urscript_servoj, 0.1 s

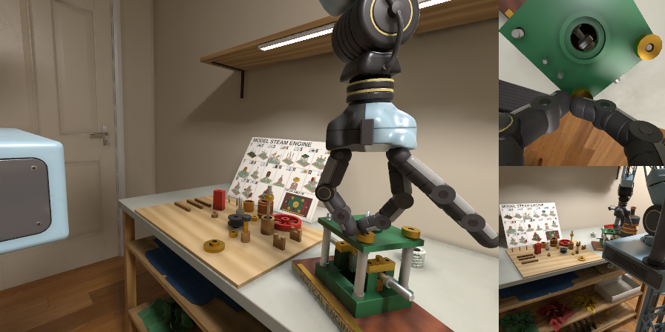R joints 7 25 -23 128 15 26 33, 507 -248 966, 3 -8 -100, 27 -96 8, 0, tips 0 -23 176, 30 125 157, 0 -3 168, -30 126 156. Torso joints 546. Camera 132 -349 1096, 73 66 -15, 68 -74 5
servoj([0.1264, 0.4399, -0.4038, 2.2380, 0.2600, 0.4475, 0.5779])
rq_move(255)
set_thumb([0.000, -0.023, 0.176])
set_index([0.030, 0.125, 0.157])
set_middle([0.000, -0.003, 0.168])
set_ring([-0.030, 0.126, 0.156])
set_torso([0.546])

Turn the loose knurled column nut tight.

servoj([0.1281, 0.4414, -0.4022, 2.2379, 0.2596, 0.4447, 0.5744])
rq_move(213)
set_thumb([0.000, -0.027, 0.176])
set_index([0.030, 0.125, 0.156])
set_middle([0.000, 0.025, 0.178])
set_ring([-0.030, 0.125, 0.157])
